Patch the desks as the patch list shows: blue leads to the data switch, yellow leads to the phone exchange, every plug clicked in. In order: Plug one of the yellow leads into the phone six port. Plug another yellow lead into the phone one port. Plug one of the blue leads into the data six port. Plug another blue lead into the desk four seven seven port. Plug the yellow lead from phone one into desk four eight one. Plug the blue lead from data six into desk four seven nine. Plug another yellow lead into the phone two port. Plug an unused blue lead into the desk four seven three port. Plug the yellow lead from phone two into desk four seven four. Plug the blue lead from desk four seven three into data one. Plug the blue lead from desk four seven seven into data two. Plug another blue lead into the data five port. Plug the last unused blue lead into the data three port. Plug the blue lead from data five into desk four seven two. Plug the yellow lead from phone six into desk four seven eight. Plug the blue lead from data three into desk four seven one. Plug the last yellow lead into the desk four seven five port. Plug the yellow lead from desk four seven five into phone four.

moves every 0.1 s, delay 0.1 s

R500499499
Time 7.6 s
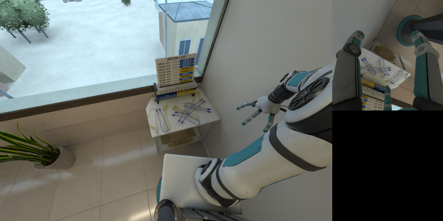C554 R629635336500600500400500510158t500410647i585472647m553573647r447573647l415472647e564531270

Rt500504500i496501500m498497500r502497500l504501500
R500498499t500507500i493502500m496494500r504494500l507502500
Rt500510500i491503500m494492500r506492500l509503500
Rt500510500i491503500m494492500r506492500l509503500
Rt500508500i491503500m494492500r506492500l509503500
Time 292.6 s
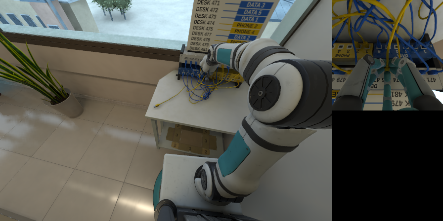C554 R569611417514576564456447572017t500485644i513497646m506510646r486517645l487495647e552532280

hold
R503498503502500500500
R504498507503500500500
R504498509
R504499509501500500500
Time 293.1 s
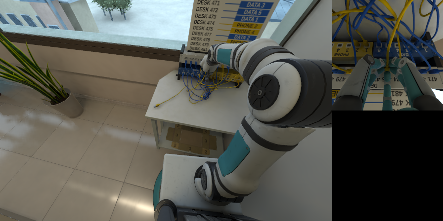C554 R570610418514574566455446571017t500485644i513497646m506510646r486517645l487495647e553532281

R503499508
R502499506501500500500
R502499506503500499500
R502499505504500499500
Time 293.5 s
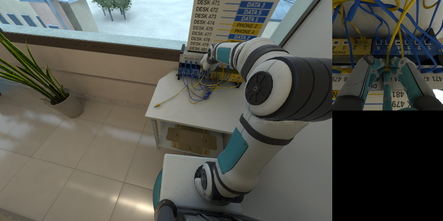C554 R571610422514573566455445571017t500485644i513497646m506510646r486517645l487495647e553533284

R502499506505500499500
R502498506505500499500
hold
R502498505
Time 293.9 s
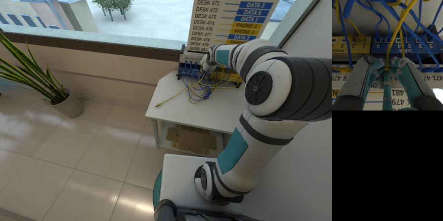C554 R571610424515569570455442567016t500484644i513496646m507508646r487516645l488494647e553533284

hold
hold
R502495504502501500500t500510495i480506488m488485487r510489492l520509487
R502491503503501499500t500508496i482505489m489487489r509490493l518509488
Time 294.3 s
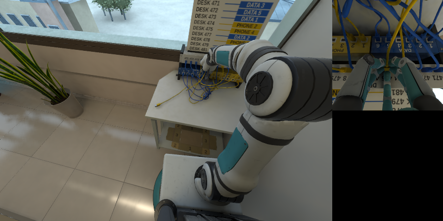C554 R571610424515569571455441567016t500484644i514496646m507508646r487516645l488494647e553533284

R502489503t500507496i483505490m490488489r508491493l517508489
R501488503t500507497i484505491m490488491r507492494l516508490
R502488505502500500500t500507497m491489491r506493495
R503494506t500505498i486503493m492489492r501499500l516508490
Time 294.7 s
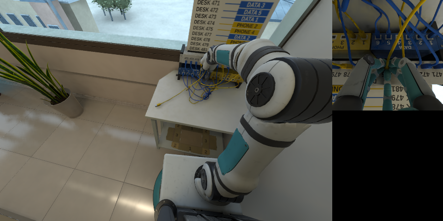C554 R571608424516568572454441566009t500485644i512497645m506508646r492510640l487493647e553533283

R504496509
R504496510
R505496512l515509491
R504496513i486504493
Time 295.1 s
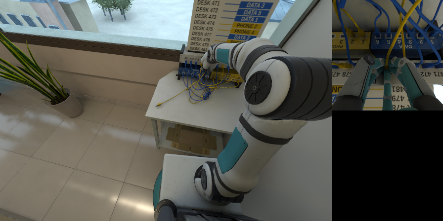C554 R571608426516568571455441567010t500483645i513496646m507507646r493510641l487492647e553533285

Rm491491493r500501500
hold
hold
R502499505t500506497i488504493m492494494r499501501l513508492
R499502499t500502499i495502497m497501498r497503503l505505496
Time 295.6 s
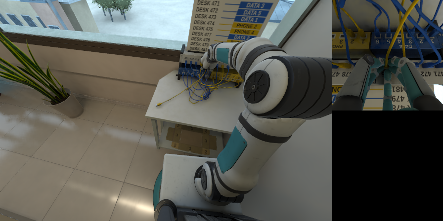C554 R571608426516568571455441567011t500482645i513495646m507507646r493511641l488491647e553533285

R499502498t500498501i504499500m503508500r496506505l496502498
R499500498t500496502i508497501m506509501r496506505l493501499
R498495492t500495502i509496502m506509502r497504503l493501500
R497489483501499499500t500497501m506507502l494501500
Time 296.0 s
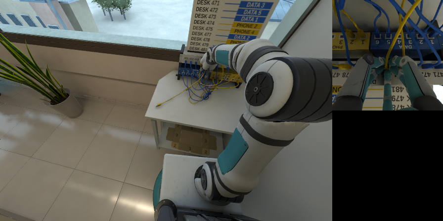C554 R570608424516567572455440566021t500480646i517495646m508513645r489516646l482493646e553533283

R494481470500496497500t500499500i502499500m505505501l498500500
R491478459498493494500t500499500i501500500r499502501l499500500
R482483453494486490500t500496500i504499500m503503500r497504500l496499500
R472494453489479486500t500495500i505499500m502503500r497504500l496498500
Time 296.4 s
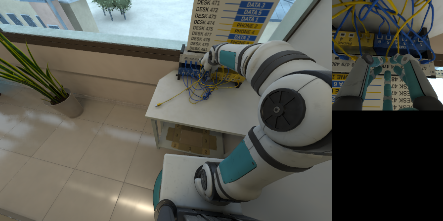C554 R567601411515567572446444563029t500478647i521493647m514519646r487518647l479493646e552530270

R461507462485473484500
R455517473483469483500l498499500
R453522481483466484500r499501500
R454522483483465486500
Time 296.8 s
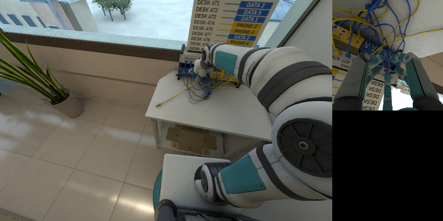C554 R550605396505579561413473542037t500473647i526492647m516522646r485521647l475492646e550529259

R455521484484464488500
R457521484485463489500
R458521484486462491500
R458520484487461493500
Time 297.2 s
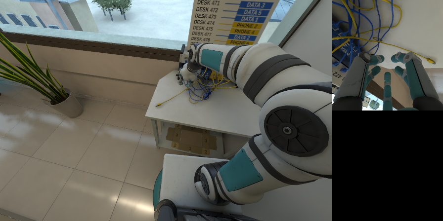C554 R528616387492592537401497487038t500473647i526492647m516522646r484522647l474491646e549529268

R457520484488461495500
R456521484488461497500
R455521484488461499500
R455522483489461501500
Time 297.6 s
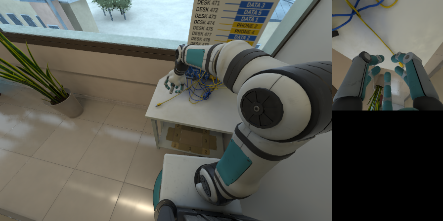C554 R511624381484597516419496441038t500473647i526492647m516522646r484522647l474491646e546531276

R458523484490465502500
R464523486491471502500
R477520491493481502500
R489515495495490502500
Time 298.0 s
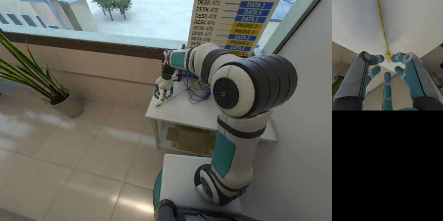C554 R493635374480598491457483411038t500473647i526492647m516522646r484522647l474491646e538536290

R497508497497495501500
hold
R501500499
hold
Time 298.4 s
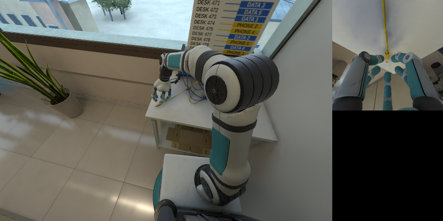C554 R492638373480597487462480410038t500473647i526492647m516522646r484522647l474491646e537538293

R501499500
hold
hold
hold
R492506495497501498500t500497500i503499500m502503500r498503500l497499500
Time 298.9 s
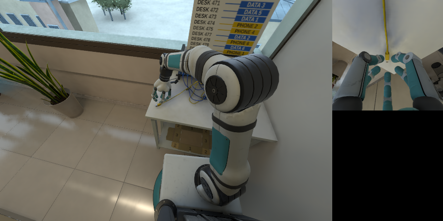C554 R492638374480597487462480410038t500473647i526492647m516522646r484522647l474491646e537538293

R484513491493502495500t500493500i506498500m504505500r496506500l493498500
R482516490492501494500i506498500m504505500
R487515492494501495500
R494513495
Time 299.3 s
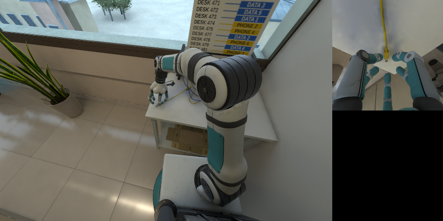C554 R486642371485597480459476412048t500467647i530490647m519526646r481526647l469490646e533541297

R498510498499501500500
R500507499
R501504499500500500500
R502501498
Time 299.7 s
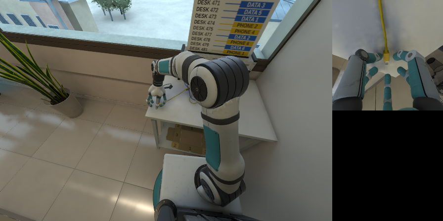C554 R484647370487597477457474413052t500466647i532490647m520527646r480527647l468489646e531543300

R502498496
R503497495
R504496494
R504496493
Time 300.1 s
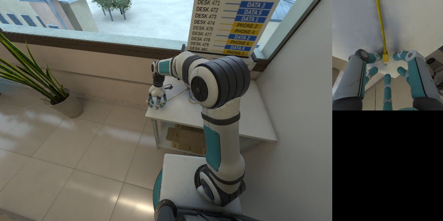C554 R485648369487597477457474413051t500466647i532490647m520527646r480528647l468489646e531542299

R504495493
R504495493
R505495493t500502500i498500500m499499500r501499500l501500500
R504492494t500505500i495501500m497496500r503496500l504501500
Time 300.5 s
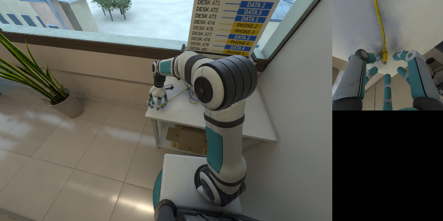C554 R486646366487597477457474413052t500466647i532490647m520527646r480528647l468489646e533541297

R504489496t500505500
R507487501503500502500t500505500i495502500m497496500r503496500l504502500
R511486507506500504500t500501500i498501500m499499500r501499500l501501500
R512486510508500504500t500505498i493502497m496495497r504494497l506502497
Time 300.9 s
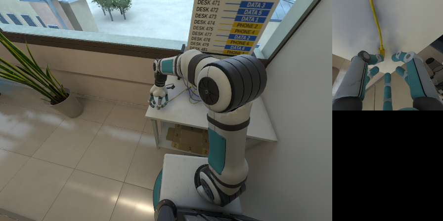C554 R488642365486597479458475413042t500472647i528491647m517524647r483524647l471491646e535539294

R511488510507500504500t500501500i499500500m499499500r501499500l501500500
R507492506505500502500t500501500i499500500m500499500r500499500
R504495502502500501500t500503499i496501499m498497499r502497499l504501499
Rt500499501i501500501m500500501r500500501l501500501
